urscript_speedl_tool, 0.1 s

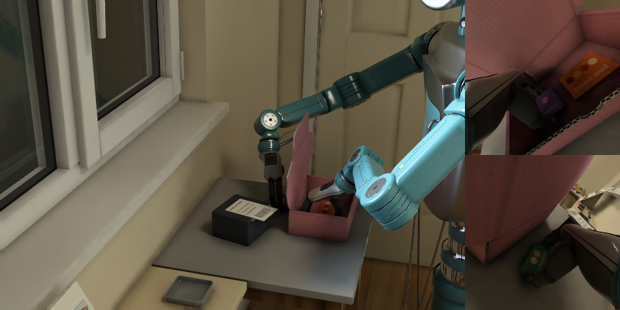R 130 872 1735, 15 99 -2, -12 0 -99, 73, tips 15 1 124, 21 89 125, 4 88 125. L 233 873 1591, 0 100 0, 96 0 -29, 51, tips 16 -10 124, 21 -76 125, 4 -76 125. Base. Camera 890, 0 39 92, 100 0 0

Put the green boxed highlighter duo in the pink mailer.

speedl(in_tool([0.040, -0.073, -0.092, -0.09, 0.12, 0.14]), a=5) # right
rq_move(108) # right
set_thumb([0.000, 0.042, 0.000]) # right
set_index([-0.005, -0.024, 0.000]) # right
set_middle([0.000, -0.022, 0.001]) # right
speedl(in_tool([0.000, 0.000, -0.004, 0.00, 0.00, 0.00]), a=5) # left
rq_move(115) # left
set_thumb([0.001, 0.029, 0.000]) # left
set_index([-0.002, -0.025, 0.000]) # left
set_middle([-0.001, -0.020, 0.000]) # left
set_base([0.000, 0.000, 0.00])
